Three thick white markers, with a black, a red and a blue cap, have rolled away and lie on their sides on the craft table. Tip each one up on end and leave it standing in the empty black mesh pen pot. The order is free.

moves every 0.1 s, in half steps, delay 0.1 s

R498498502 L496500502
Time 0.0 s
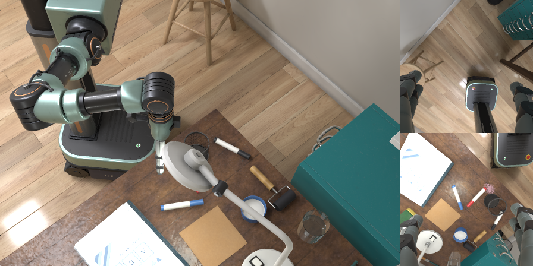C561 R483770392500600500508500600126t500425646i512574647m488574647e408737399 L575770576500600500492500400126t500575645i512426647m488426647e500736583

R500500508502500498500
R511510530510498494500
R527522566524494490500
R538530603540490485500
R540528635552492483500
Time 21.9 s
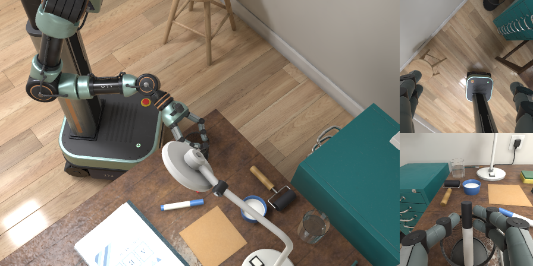C561 R507821421568539438432500426020t500481646i512518646m488518646e388796458 L575720576499600500492500400126t500575645i512426647m488426647e500686583

hold
hold
hold
hold
R498474500t500497500i500503500m500504500
R502450498
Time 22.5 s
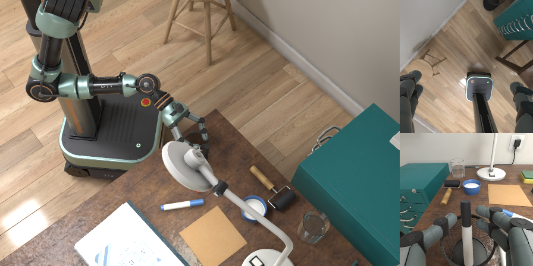C561 R507821421568539438432500426028t500477646i512522646m488522647e388796458 L575720576499600500492500400126t500575645i512426647m488426647e500686583

R514432490502502504500m500503500
R528430480506506508500
R549462461514508516500
R563500447520508524500
R551530447524506526500
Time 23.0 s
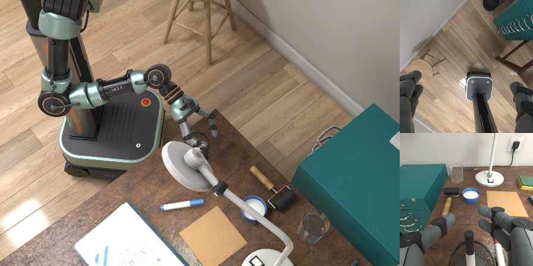C561 R516808415562550439430500429034t500474646i512525646m488525647e399797445 L575720577500600500492500400126t500575645i512426647m488426647e500686583

R527542460526504526500
R508544472528502526500
R496544480528500524500
R494540484530502525500
R496532484528504526500
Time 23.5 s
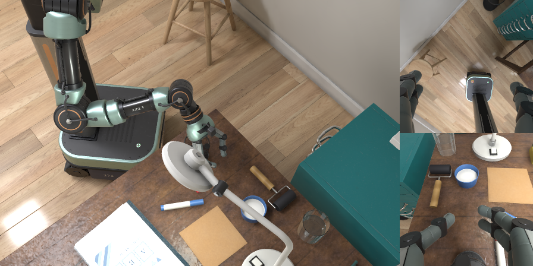C561 R520821406545576453428500431034t500474646i512525646m488525647e415790427 L575720576499600500491500400126t500575645i512426647m488426647e500685583

R496524484526504526500
R496516482526504528500
R492510482528504528500
R486508482528504528500
R476510480526502526500
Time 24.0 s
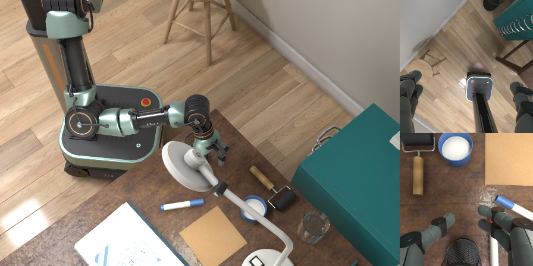C561 R519827401522594474425499434034t500474646i512525646m488525647e426784419 L576720576499600500492500400126t500575645i512426647m488426647e500686583

R466514479528502526500
R456518475528502524500
R452524473528502522500
R460530477522504516500
R472530484514504510500
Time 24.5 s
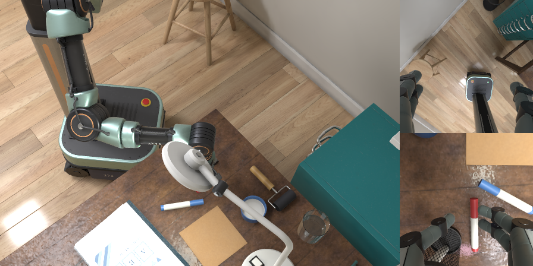C561 R508833395500600500424500435034t500474646i512525646m488525647e430777413 L575720576499600500491500400126t500575645i512426647m488426647e500685583

R484520492
R494504500
hold
hold
R496514502500498502500t500503500i500497500m500496500
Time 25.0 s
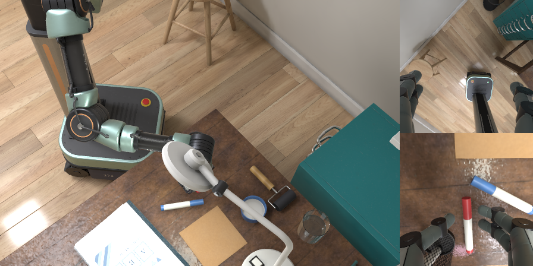C561 R506837394497600504423500436034t500474646i512525646m488525647e430777412 L575720576499600500492500400126t500575645i512426647m488426647e500686583

R496530502t500504499i500498500m500498500
R498536504t500503500i500498500m500497500
R500530502t500503499i500498500
R498524502t500506498i500496499m500495499
R498516502t500499500i500499500m500499500
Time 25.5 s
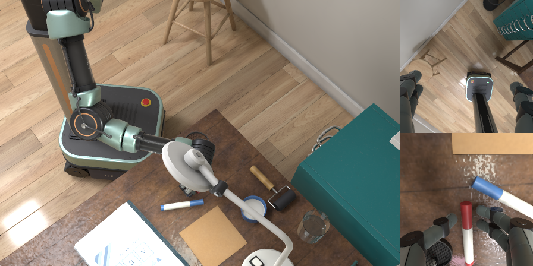C561 R506845394496600504423500436026t500479645i512522646m488522647e432780415 L576720576499600500492500400126t500575645i512426647m488426647e500686583

R498508502
hold
R498498502
Rt500503500i500497500m500496500
Rt500504500i500496500m500495500
Rt500504500
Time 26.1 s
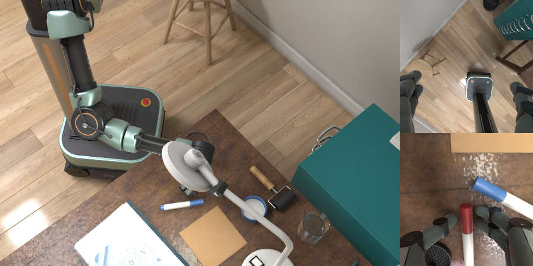C561 R505847394496600504423500436025t500478645i512521646m488520647e432781416 L575720576499600500492500400126t500575645i512426647m488426647e500685583

Rt500504500i500496500m500495500
Rt500504500i500496500m500495500
Rt500504500i500496500m500495500
Rt500499500i500496500m500501500
Rt500503499i500499500m500497499
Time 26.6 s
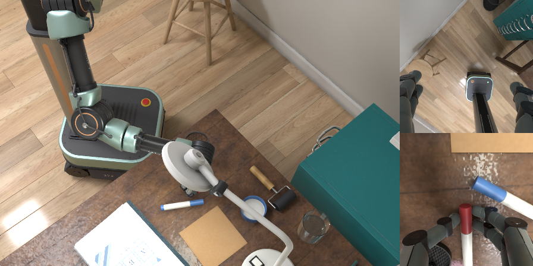C561 R505847394496600504423500436015t500483646i512515646m488514647e432781416 L575720576499600500492500400126t500575645i512426647m488426647e500685583

Rt500507497i500496498m500494497
Rt500511496i500494497m500492497
hold
hold
R502474500498498500500
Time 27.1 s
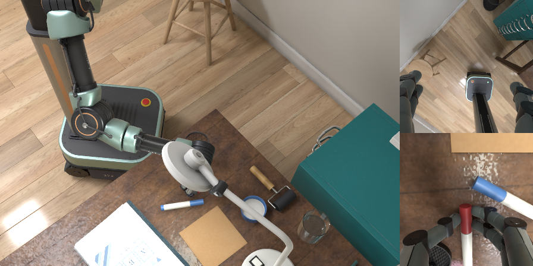C561 R505847394496600504423500436013t500484645i512514646m488514646e432781416 L575720576499600500492500400126t500575645i512426647m488426647e500686583

R506450496492496498500
R520440488482490494500
R532444483474484492500
R540450483468482491500
R538458487466484489500
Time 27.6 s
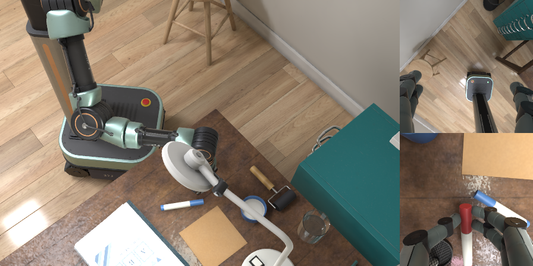C561 R511834390501599489429493430013t500484645i512515646m488514646e432779415 L575720576499600500492500400126t500575645i512426647m488426647e500686583

R540462493466484487500
R540468501468486485500
R538472509468486481500
R536476519470488477500
R533480529472490474500
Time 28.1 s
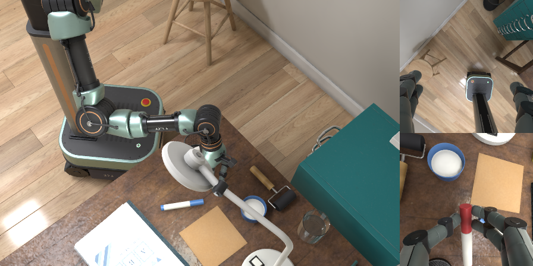C561 R523826389519590460437480425013t500484645i512515646m488514646e434784420 L576720576499600500492500400126t500575645i512426647m488426647e500685583

R531482535476490472500
R525484540477490468500
R521482544479492466500
R515480544483494464500
R509476542485494464500
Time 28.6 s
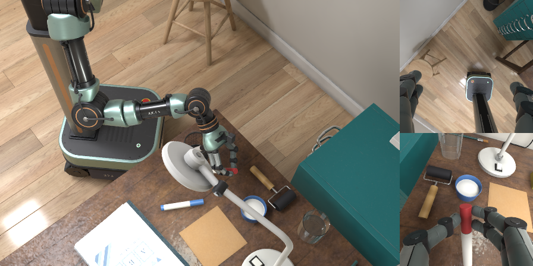C561 R531821399545571445438481424013t500484645i512515646m488514646e427793431 L575720576499600500492500400126t500575645i512426647m488426647e500685583

R505472540489494462500
R501468536493496462500
R497466536495496460500
R495460536495496460500
R491456538497494462500
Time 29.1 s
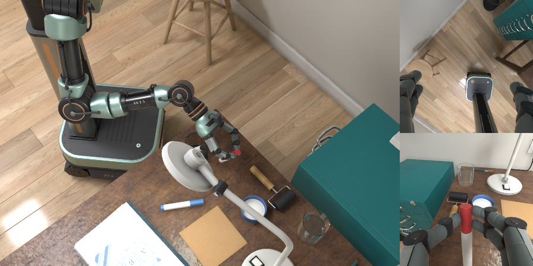C561 R533812409568546443437497422013t500484645i512515646m488514646e415797440 L575720576499600500491500400126t500575645i512426647m488426647e500686583

R485450542499492462500
R471442547495496468500
R457434549492502478500
R449438535488510498500
R444446519484518512500
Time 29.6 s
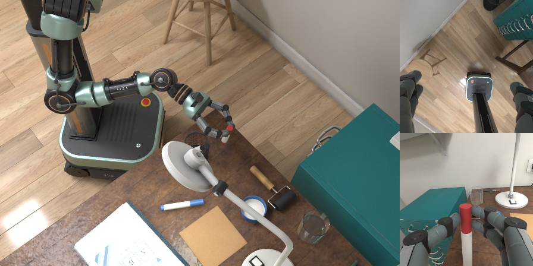C561 R526797421579523443440510421013t500484645i512515646m488514646e402799449 L575720576499600500492500400126t500575645i512426647m488426647e500686583

R448456509486518516500
R458466503490514514500
R476480500494508508500
hold
hold
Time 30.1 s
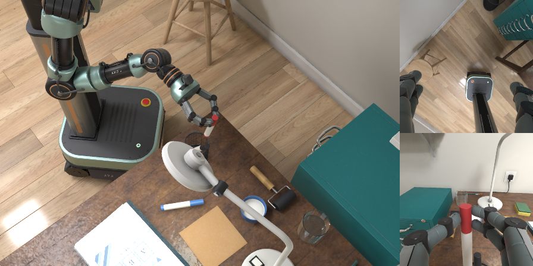C561 R515788422569526432431496428013t500484645i512515646m488514646e400801462 L575720576499600500492500400126t500575645i512426647m488426647e500686583

hold
hold
R494520504
R490544506
R486564508
R484576510
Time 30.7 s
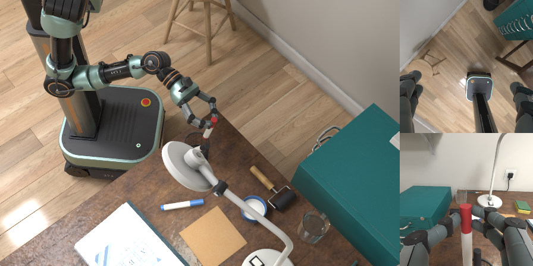C561 R515793423569526432430496428013t500484645i512515646m488514646e398801465 L575720576499600500491500400126t500575645i512426647m488426647e500686583

R484580512
R484576510
R486568508
R490554508
R492542506
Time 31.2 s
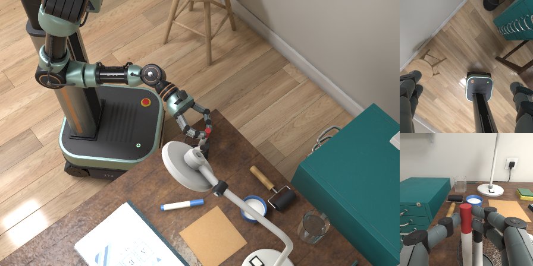C561 R511814426569526432430496428013t500484645i512515646m488514646e392799472 L575720576499600500492500400126t500575645i512426647m488426647e500686583

R492530504t500507497i500495498m500494498
R494514502t500502499i500498499m500498499
Rt500499500i500501500m500501500
Rt500498500i500502500m500502500
Rt500497500i500503500m500503500
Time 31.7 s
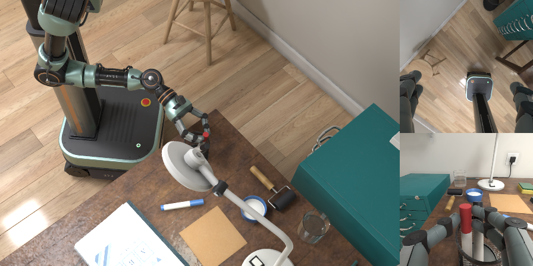C561 R510821426569526432431496428015t500483645i512515646m488515647e391798473 L575720576499600500492500400126t500575645i512426647m488426647e500686583

Rt500496500i500504500m500504500
Rt500496500i500505500m500506500
hold
Rt500498500
hold
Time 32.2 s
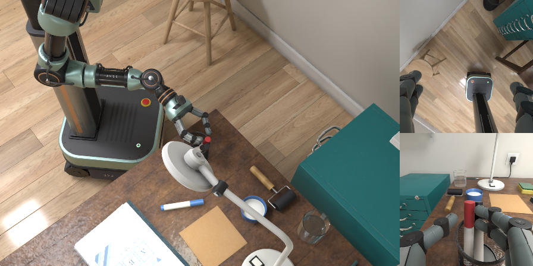C561 R510821426569526432431496428026t500478645i512521646m488521647e391798473 L575720576499600500492500400126t500575645i512426647m488426647e500686583

hold
hold
R488478506t500497500i500504500m500503500
R480456508
R490440490498500504500
R509436466496496512500
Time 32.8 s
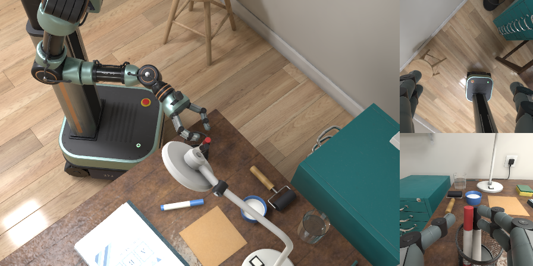C561 R508813426568526432431495428033t500474645i512525646m488524647e388798473 L575720577499600500491500400126t500575645i512426647m488426647e500686583

R539454447498488520500
R559480439502482528500
R563502441505480530500
R553516449509478532500
R539524453511480532500
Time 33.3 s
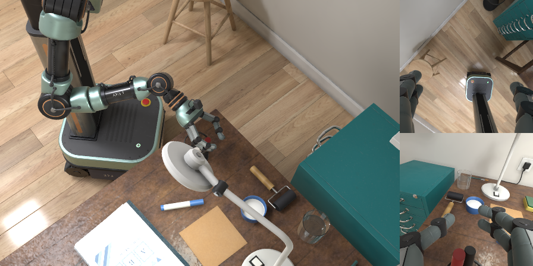C561 R521809413570542442444482419034t500474645i512525646m488525647e399796442 L576720576499600500491500400126t500575645i512426647m488426647e500686583

R529526453513482532500
R521530452515484534500
R515534448515486534500
R509538452517488534500
R501540460517490534500
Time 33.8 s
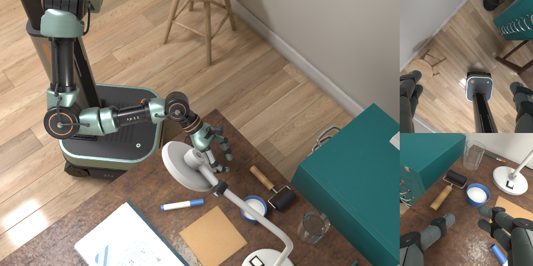C561 R527818400560568459463478410034t500474645i512525646m488525647e412783418 L575720576499600500492500400126t500575645i512426647m488426647e500685583

R495540470515488534500
R492540476513484534500
R486538480513484532500
R482538482513482532500
R476532482511480534500
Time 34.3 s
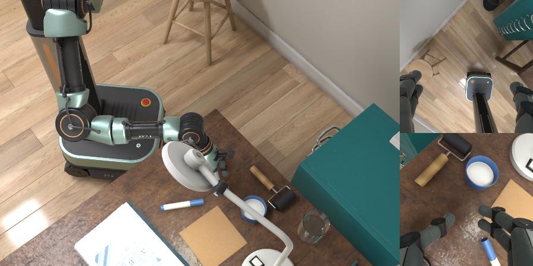C561 R525830392540589476482482403034t500474645i512525646m488525647e422780414 L575720576499600500492500400126t500575645i512426647m488426647e500686583

R472524482509480534500
R466514479509482532500
R460506477511482532500
R454498473511482532500
R452496473513482532500
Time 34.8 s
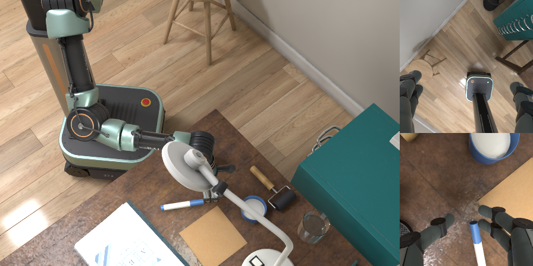C561 R516836386514599490505490401034t500474645i512525646m488525647e430778413 L576720576499600500492500400126t500575645i512426647m488426647e500685583

R454498475512484528500
R462502479510486522500
R476502488504492514500
R490498498
hold
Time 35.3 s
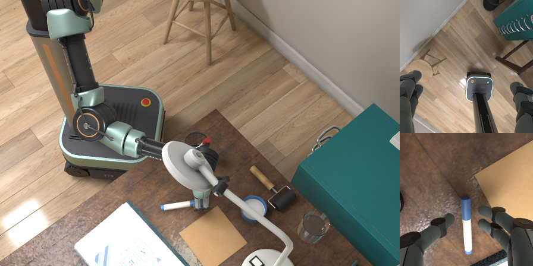C561 R507837381495600499517500402034t500474645i512525646m488525647e435775411 L576720576499600500491500400126t500575645i512426647m488426647e500685583

hold
R498512502t500503500i500497500m500497500
R498528502t500502499i500499500m500498499
R500534504t500506499i500496500m500495499
R500532504t500500501i500501500m500499500
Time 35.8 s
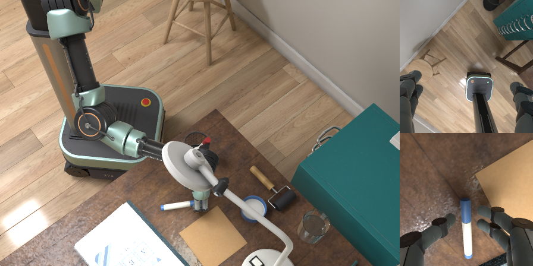C561 R507841381495600499517500402030t500476645i512524646m488523646e436776413 L575720576499600500492500400126t500575645i512426647m488426647e500685583

R498524502t500503500i500498500m500498500
R496516502500500500500t500499501m500500501
R498508502t500503499i500498500m500498500
Rt500499500m500501500
Rm500501500
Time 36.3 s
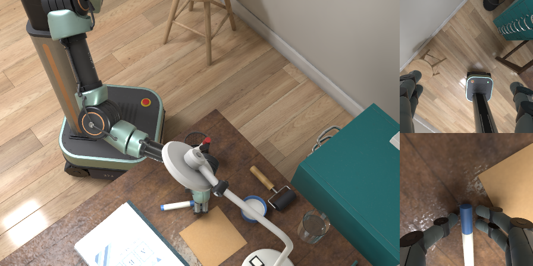C561 R507846381495600499517500401026t500479645i512521646m488521646e438778415 L575720576499600500492500400126t500575645i512426647m488426647e500685583

Rt500503500i500497500m500496500
Ri500496500
Rt500504500m500495500
Rt500504500i500496500m500495500
Rt500504500i500496500m500495500
Rt500504500m500495500
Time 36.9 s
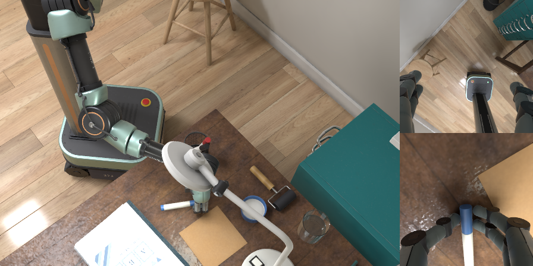C561 R507846381495600499517500401017t500483645i512517646m488516647e438778415 L575720576499600500492500400126t500575645i512426647m488426647e500685583

Rt500499500i500496500m500501500
Rt500503499i500499500m500497499
Rt500507497i500496498m500494497
Rt500510496i500494498m500492497
hold
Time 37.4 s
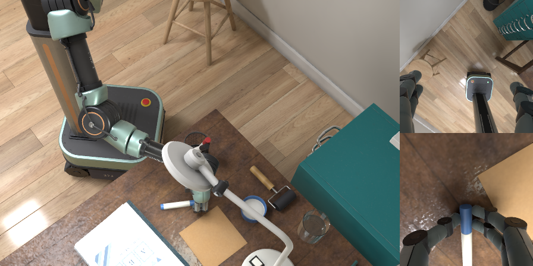C561 R507846381495600499517500401014t500484645i512515646m488514647e438778415 L575720576499600500492500400126t500575645i512426647m488426647e500685583

Ri500494498
hold
hold
R500476502498500498500
R504454504494502496500
R516452508486508488500
